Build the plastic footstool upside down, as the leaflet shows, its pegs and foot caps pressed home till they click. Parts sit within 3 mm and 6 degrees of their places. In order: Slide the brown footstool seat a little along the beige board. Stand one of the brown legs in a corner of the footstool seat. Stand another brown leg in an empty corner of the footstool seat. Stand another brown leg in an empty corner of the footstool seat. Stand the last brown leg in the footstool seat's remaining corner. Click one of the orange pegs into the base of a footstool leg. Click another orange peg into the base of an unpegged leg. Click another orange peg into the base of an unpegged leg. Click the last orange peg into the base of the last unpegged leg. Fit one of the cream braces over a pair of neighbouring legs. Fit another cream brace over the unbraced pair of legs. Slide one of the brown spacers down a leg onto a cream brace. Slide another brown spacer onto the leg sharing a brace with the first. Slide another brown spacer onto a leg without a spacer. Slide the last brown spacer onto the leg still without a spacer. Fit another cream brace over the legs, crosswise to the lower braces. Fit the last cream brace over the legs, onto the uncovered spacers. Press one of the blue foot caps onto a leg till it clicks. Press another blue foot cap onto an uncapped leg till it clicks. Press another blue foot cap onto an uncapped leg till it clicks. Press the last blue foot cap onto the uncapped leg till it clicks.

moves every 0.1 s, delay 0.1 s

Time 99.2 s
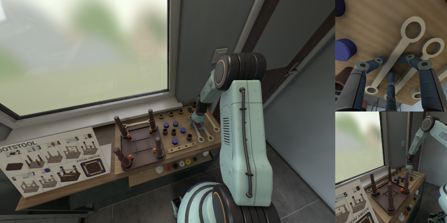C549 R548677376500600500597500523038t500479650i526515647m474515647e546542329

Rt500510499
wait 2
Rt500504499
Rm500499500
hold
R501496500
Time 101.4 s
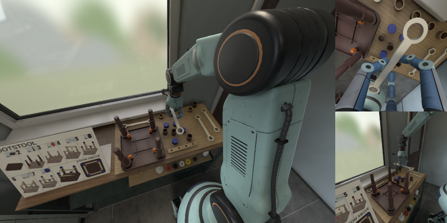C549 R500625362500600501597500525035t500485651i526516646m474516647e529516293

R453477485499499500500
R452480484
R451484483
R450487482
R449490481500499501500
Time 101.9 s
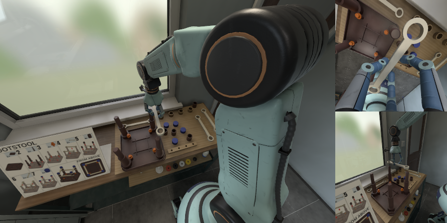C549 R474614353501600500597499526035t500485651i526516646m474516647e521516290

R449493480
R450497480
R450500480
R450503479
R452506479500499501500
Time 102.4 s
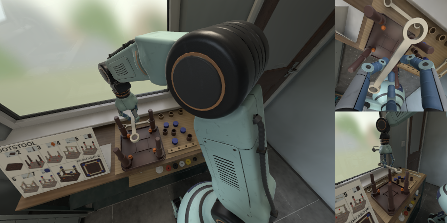C549 R445611341500600500596500527035t500485651i526516646m474516647e508521289

R458509482
R468511487
R481509492499499501500
hold
hold
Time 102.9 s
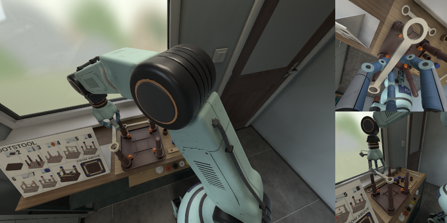C549 R428616334500600500596500528035t500485651i526516646m474516647e499526290

hold
R500500500
R500503500499500501500
R500508501497501503500
R501512501497501504500
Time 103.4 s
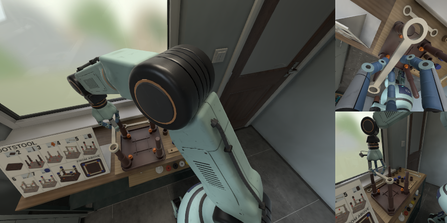C549 R428617334498600498596502528035t500485651i526516646m474516647e499526291

R501512501498500503500
R501513500
R500516500
R500522500
R500528500
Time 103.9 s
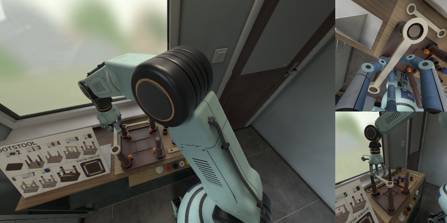C549 R428625334495600496596506528035t500485651i526516646m474516647e498528293

R500532500
R500533500
R499527500
R500520500
R501511500
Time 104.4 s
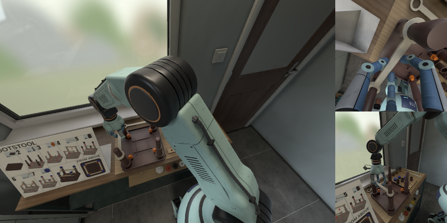C549 R428641334495600496596506528035t500485651i526516646m474516647e493534296

R500504500
hold
R500500500
hold
R501500500t500502499i500499500m500499500
R502500500t500501500i500500501m500501500
R504500501t500498500i502501500m498501500
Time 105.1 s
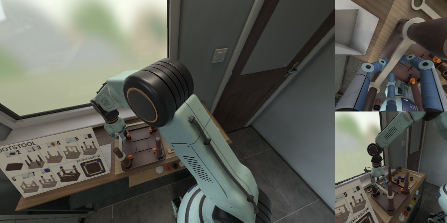C549 R428643334495600496596506528035t500485651i526516646m474516647e493534296

R505500502t500496500i504502500m496502500
R504500501t500486498i509505500m491505500
Rt500478495i512506500m489506500
R501501500t500479494i507503500m494503500
Rt500491497i501500500m500499500
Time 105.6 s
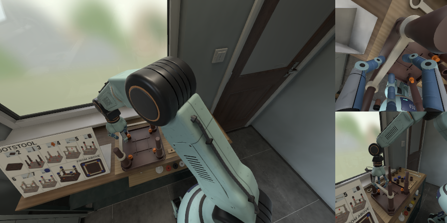C549 R430643334495600496596506528060t500467648i535521647m465521647e494533296

Rt500501500i495497500m505496500
Rt500505501i493496500m506496500
hold
Rt500502500
R500493500t500505500i495497500m505497500
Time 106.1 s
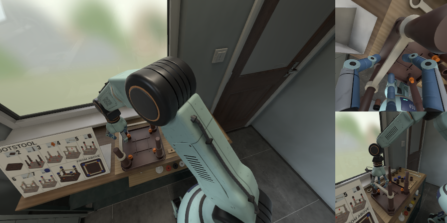C549 R430643334495600496596506528054t500465647i530518647m470518647e494533296

R500480500t500504499i495497499m506496498
R511476501t500514496i483490494m518490493
R530483504t500505499i494496498m506496498
R544495506500500499500t500511497i487492495m513493495
R551502508t500494502i508504503m492505503
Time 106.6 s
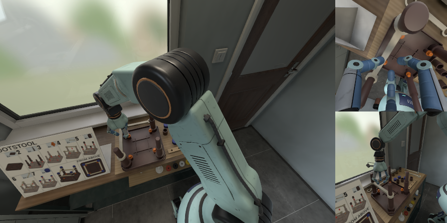C549 R439635336495600496596506528028t500476645i518511644m482510643e503526294

R552506509501500499500t500494502i508505503
R553508510m490506504
R552509511
R551510512500499498500m498501501
R550510513
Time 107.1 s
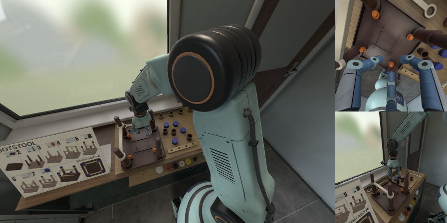C549 R468639342495600497596505528043t500470646i526515646m475515646e516520295

R550510514
R550510515
R551511516501500499500
R550511517
R550511517
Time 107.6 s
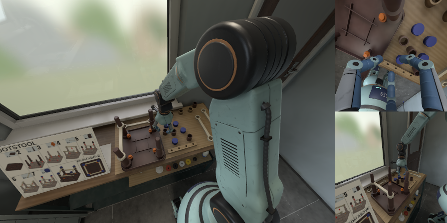C549 R495645350496600498596504529044t500470647i526515646m475515647e526519299

R550511518
R550512519
R548512519501500498500
R549512520
R548512521
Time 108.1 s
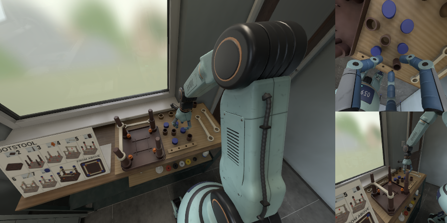C549 R523652360498600498596503529044t500470647i526515646m475515647e536523307

R548514521
R547515522501500499500
R547515522
R547517521501499498500
R544521520
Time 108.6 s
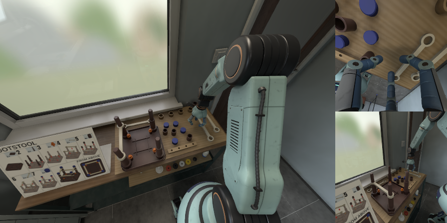C549 R550659372498600499596502529044t500470647i526515646m475515647e548531318

R536523517
R524522511501500499500
R512515506
R504507502501500499500
hold
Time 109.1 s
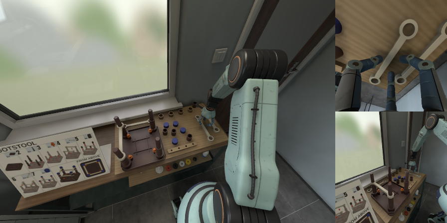C549 R564670379499600499596501529044t500470647i526515646m475515647e554539326

hold
hold
R500508500
R500517500500501500500
R499519500
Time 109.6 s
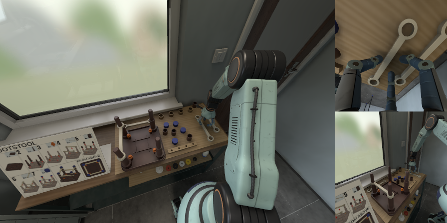C549 R564672379500600500596500529044t500470647i526515646m475515647e554541327

R499517500
R500510500
hold
hold
hold
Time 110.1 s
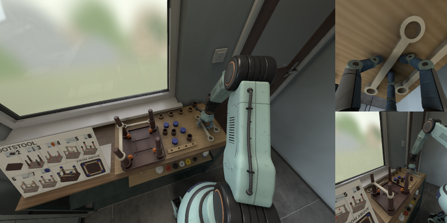C549 R564678379500600500596500529044t500470647i526515646m475515647e554544330

Rt500506502
hold
Rt500506502
Rt500507501
Rt500507501
Rt500508500
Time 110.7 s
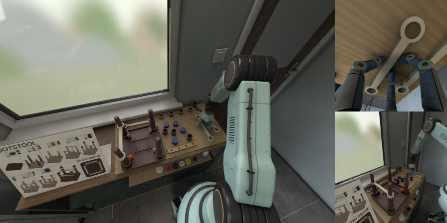C549 R564677379500600500596500529040t500476649i526515646m475515647e555544329

Rt500508500
Rt500509499
Rt500511498
R501503500t500514495
Rt500517492
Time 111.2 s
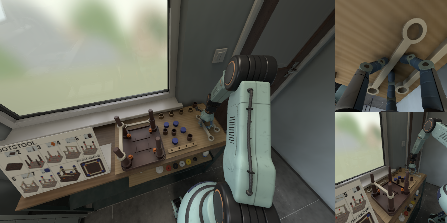C549 R564677379499600500596501529035t500485650i526516647m474516647e555544329

Rt500519490
R501500500t500519489
R500489500t500518489
R497477499t500518489
R487468495
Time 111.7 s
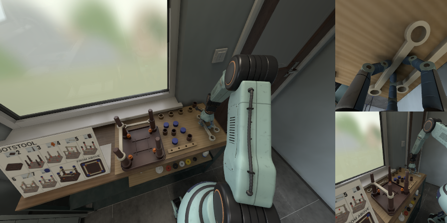C549 R564674379500600500596500529034t500494646i526523647m474522647e554541327

R475464491
R465465488
R460468486
R459470486
R457469485
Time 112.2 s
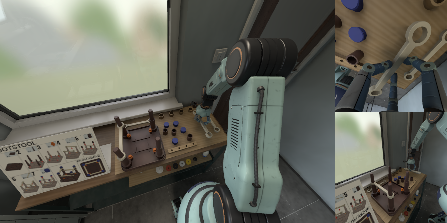C549 R547656373500600500596500529035t500495645i526524647m474524647e544527314

R458470485
R458469486
R459469486
R459469486
R459470486499500501500
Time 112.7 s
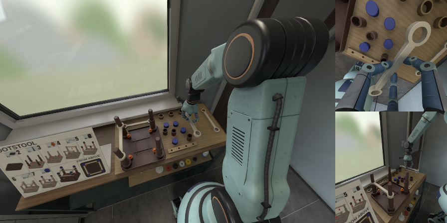C549 R524639365500600500596500529035t500495645i526524647m474524647e535518299

R458470486
R456471486
R457473486
R455475485
R454479485
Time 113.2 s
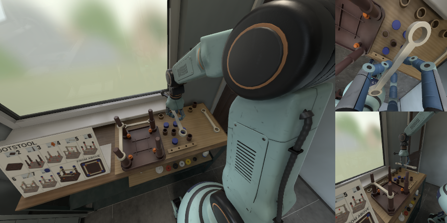C549 R500623356500600500596500529035t500495645i526524647m474524647e530513288

R453483485
R454487485
R463494488
R474500491
R487502496500500502500
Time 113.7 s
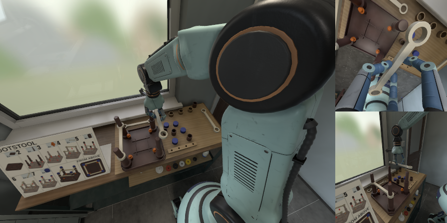C549 R477616348500600500596500529035t500495645i526524647m474524647e524514287

hold
R500500500
hold
R500500500500500499500
R498502500501500496500
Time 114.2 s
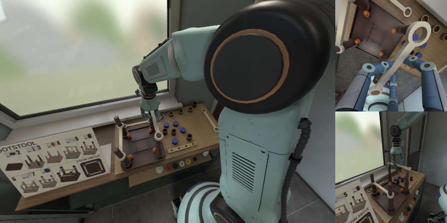C549 R475616347498600500596502529035t500495645i526524647m474524647e524514287

R496506500502500493500
R495509500502500489500
R494510500503501487500
R495509500503500490500
R497509500502500494500
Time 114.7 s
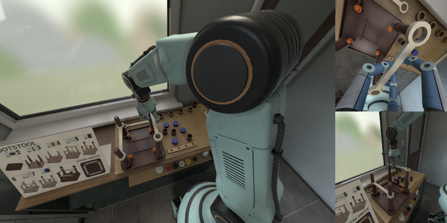C549 R473620347516599504595484528035t500495645i526524647m474524647e516518290

R499512499
R500516500
R500524500
R500531500
R500535500
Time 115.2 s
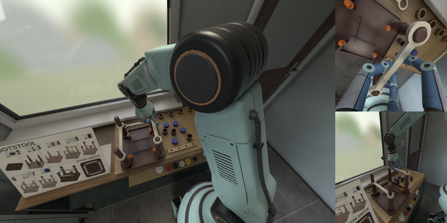C549 R473630348519598505594480527035t500495645i526524647m474524647e512521294

R500533500
R500527500
R500517500
R500509500
hold
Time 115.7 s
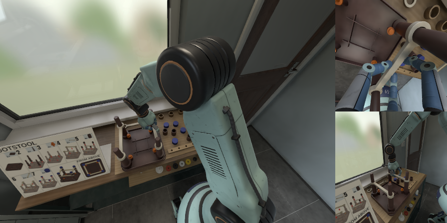C549 R473644348519598505594480527035t500495645i526524647m474524647e507526299

hold
R502500500t500499501i499495500m501495500
R503500501t500499500i500498500m500498500
R504500501i501501500m499501500
R505501501t500499499i503502500m497502500
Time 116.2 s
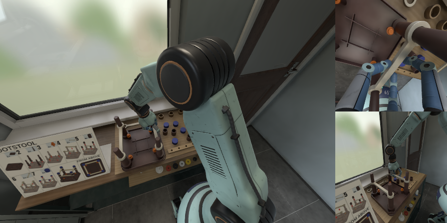C549 R474644348519598505594481527036t500492646i526523647m474523647e508525299

R504501501t500497499i505503500m495503500
Rt500474500i511503500m489502500
Rt500472499i508498499m493498499
Rt500475499i503495499m498495499
R500498500t500491500m501495499
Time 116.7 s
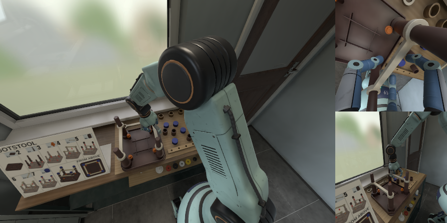C549 R475645348519598505594480527064t500464645i536524647m465523647e508525299

R500489500t500499501i496495500m503495500
R501479501500499500500t500502501i496496500
R507475503499495501500
R516480506499490503500
R529492509498486504500
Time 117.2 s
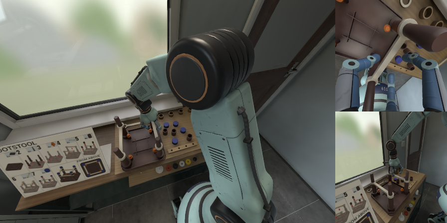C549 R478635350516599506592483535057t500464646i531518646m468519647e515521295

R539505510498485504500
R541517509498485505500
R537527506497485504500
R534534507497485504500
R529537509497485504500
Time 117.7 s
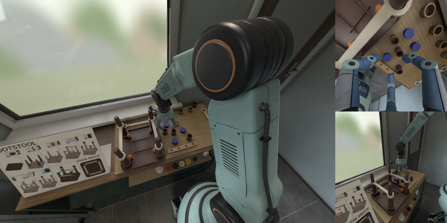C549 R498646354507600504579492560057t500464646i531518646m468518647e523520299

R524537514497485504500
R518535516498486503500
R511529513498489502500
R505520508499492502500
R502511503
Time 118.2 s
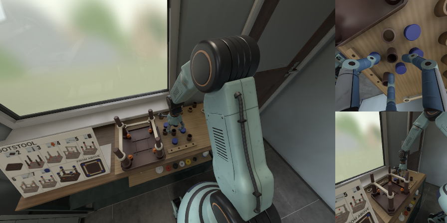C549 R507663361501600500564500577057t500464646i531518646m468518647e524529313

hold
R500500500500500500500
hold
hold
R500508499t500504500i496498500m505497500
R499516499
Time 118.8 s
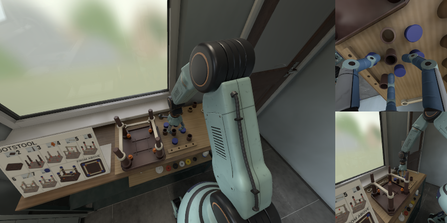C549 R507664361500600500563500578057t500464646i531518646m468518647e524531315

R499518499t500504500i496498500
R499517500t500504500i496498500m505497499
R500510500t500504500i496498500m505497500
Rt500504500i496498500
Rt500504500i496497500m504498500
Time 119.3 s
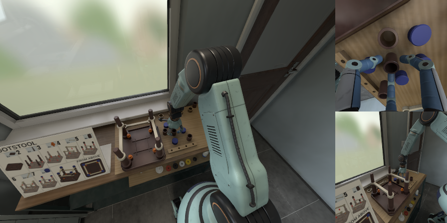C549 R506672361500600500563500578042t500471646i525515646m476514647e522535318

Rt500504500i496497500m504497500
Rt500504500i496497500m504497500
Rt500504500i496498500m504497500
R500498500t500499500i499500500m501500500
R500489500500499500500t500505498i493496497m508496496
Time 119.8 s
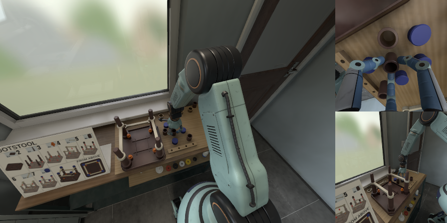C549 R506671361500600500563500578033t500475647i521512647m480511647e523534318

R499478499500498500500t500511496i486492493m515492492
R496466497500493500500t500515494i481489490m520489489
R491459494500487500500m518490490
R484455490499484500500
R479456488499484500500
